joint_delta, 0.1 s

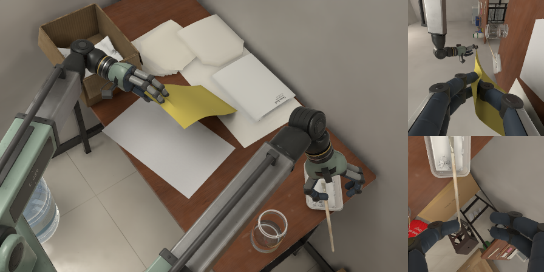R joints -12 99 262 -33 -90 48, 767 -150 182, 24 -51 -82, 72 -47 50, 41, tips 0 -32 133, 12 26 130, -12 27 130. L joints 41 83 149 84 -107 -103, 576 314 200, 39 -92 -6, 5 8 -100, 0, tips 0 4 146, 12 -5 148, -12 -5 147. Torso joints 503. Camera 168 -281 1155, 38 39 -84, 79 -61 8

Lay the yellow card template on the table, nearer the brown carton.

R500500500500500500497t500504497i500500500m500500500 L518472473404485500501t500486493i500512495m500510495
